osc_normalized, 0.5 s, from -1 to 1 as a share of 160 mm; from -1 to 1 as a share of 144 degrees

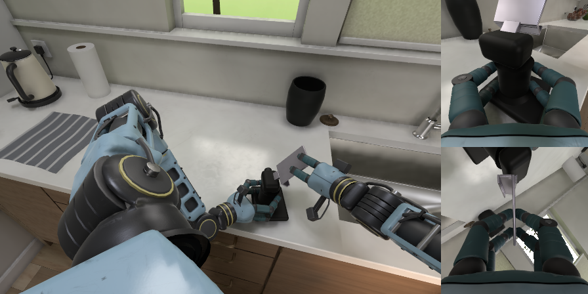R 472 313 177, 17 90 -41, -70 40 59, 0, tips 19 -7 130, 19 6 131, -19 7 131, -19 -6 131. L 412 342 49, 98 3 -18, 3 -100 0, 48, tips 18 32 130, 19 -32 131, -19 -33 131, -19 32 131. Camera 96 74 621, 36 62 -69, 86 -51 0

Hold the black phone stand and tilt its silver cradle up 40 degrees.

[-0.107, 0.055, 0.069, -0.044, -0.080, 0.000, 1.00, 0.000, 0.000, 0.000, 0.000, 0.000, 0.000, 0.000, 0.000, 0.000, 0.000, 0.000, 0.000, -0.002, 0.001, -0.011, 0.000, 0.000, 0.000, 0.40, 0.000, 0.000, 0.000, 0.000, 0.000, 0.000, 0.000, 0.000, 0.000, 0.000, 0.000, 0.000]
